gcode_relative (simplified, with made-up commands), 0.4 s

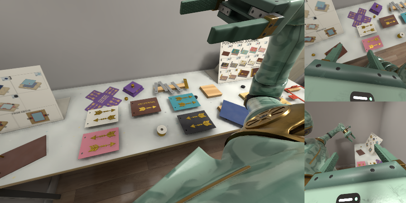R 274 -245 496, 39 91 -10, 92 -38 13, 110. L 449 256 326, 50 -44 -74, -76 -64 -13, 77. Base. Head -34 47. Camera 127 -45 538, 56 -38 -73, -57 -83 0

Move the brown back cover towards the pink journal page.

T2 G91 G1 X31.0 Y49.2 Z-70.8 A-1.2 B1.9 C1.0 S60.8
